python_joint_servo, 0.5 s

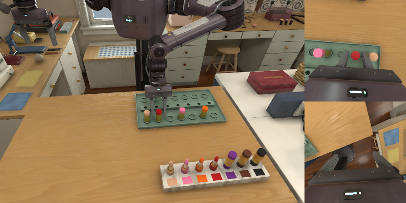R joints -16 140 24 106 -73 45 132, 445 -323 1184, 0 0 -100, 0 -100 0, 110. L joints 98 38 -116 114 -68 -31 0, 503 176 931, 46 14 -88, 29 -96 0, 41. Torso joints 770. Base. Camera 1072 242 1500, -74 -13 -66, -18 98 1
right.servo_j([-0.281, 2.445, 0.425, 1.857, -1.270, 0.785, 2.305])
right.gripper.move(0.110)
left.servo_j([1.713, 0.672, -2.027, 1.982, -1.190, -0.542, -0.002])
left.gripper.move(0.041)
torso.move(0.770)
base.move(0.000, 0.000, 0.000)

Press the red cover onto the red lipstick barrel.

left.servo_j([1.731, 0.679, -2.014, 1.990, -1.211, -0.522, 0.002])
left.gripper.move(0.000)
